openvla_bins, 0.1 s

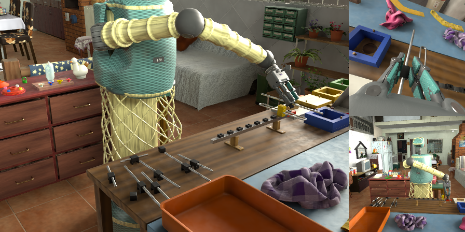R 533 -79 1737, 46 83 -31, -79 23 -56, 21. Base. Camera 706, 0 -93 -37

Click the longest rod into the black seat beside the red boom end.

128 129 129 128 128 128 22 128 128 128
